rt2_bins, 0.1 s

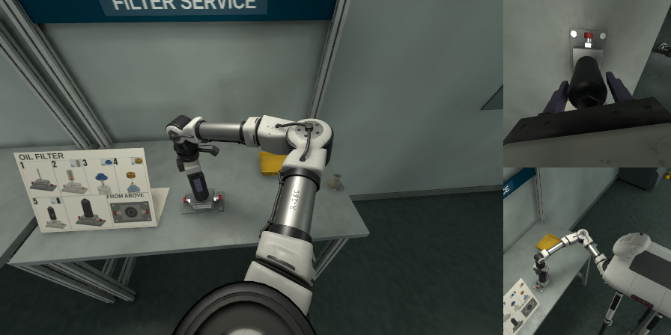R 732 153 139, -1 -1 -100, -96 -29 1, 68. Base. Head -5 44. Camera 251 -7 665, 71 -6 -70, -9 -100 0

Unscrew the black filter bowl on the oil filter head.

0 128 128 128 128 128 112 191 128 128 128 128 128
